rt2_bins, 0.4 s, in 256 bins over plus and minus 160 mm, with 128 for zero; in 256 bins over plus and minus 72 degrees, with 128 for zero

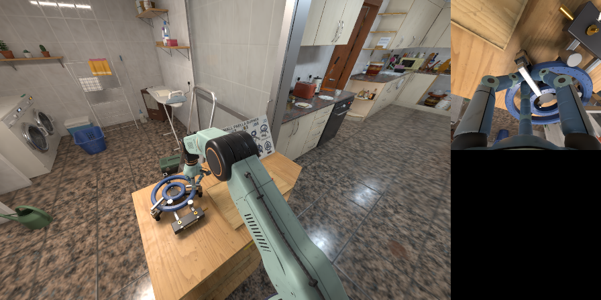R 605 104 91, -4 3 -100, -21 98 4, 11, tips 0 -12 145, 15 9 146, -9 4 145. Base. Camera 50 175 713, 74 -33 -59, -41 -91 0

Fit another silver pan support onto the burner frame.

0 127 126 142 128 128 128 227 128 124 129 138 134 131 121 128 129 128 128 128
